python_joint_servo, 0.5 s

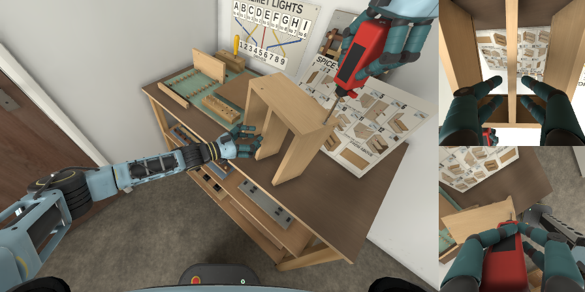R joints 147 47 -121 88 -53 105 27, 443 -264 432, -1 2 -100, -99 -16 0, 0, tips 20 1 120, 19 14 127, -19 22 129, -19 -29 131. L joints 52 26 -85 86 33 15 -69, 514 -118 148, 38 -93 1, 93 38 1, 29, tips 19 22 131, 19 -23 131, -19 -23 131, -19 23 131. Torso joints 705. Base. Head 0 52. Camera 125 1 598, 62 0 -79, 0 -100 0
right.servo_j([2.558, 0.812, -2.110, 1.530, -0.928, 1.829, 0.465])
right.gripper.move(0.000)
right.move_thumb(0.020, 0.001, 0.120)
right.move_index(0.019, 0.014, 0.127)
right.move_middle(-0.019, 0.022, 0.129)
right.move_ring(-0.019, -0.029, 0.131)
left.servo_j([0.902, 0.460, -1.476, 1.497, 0.581, 0.268, -1.196])
left.gripper.move(0.029)
left.move_thumb(0.019, 0.022, 0.131)
left.move_index(0.019, -0.023, 0.131)
left.move_middle(-0.019, -0.023, 0.131)
left.move_ring(-0.019, 0.023, 0.131)
torso.move(0.705)
base.move(0.000, 0.000, 0.000)
head.move(0.000, 0.906)

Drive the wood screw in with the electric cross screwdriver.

right.servo_j([2.551, 0.820, -2.119, 1.547, -0.939, 1.810, 0.479])
right.move_thumb(0.018, 0.010, 0.114)
right.move_index(0.019, -0.028, 0.092)
right.move_middle(-0.019, -0.028, 0.089)
right.move_ring(-0.019, 0.029, 0.086)
left.servo_j([0.906, 0.456, -1.479, 1.492, 0.581, 0.269, -1.193])
left.move_thumb(0.019, 0.022, 0.130)
head.move(-0.002, 0.907)
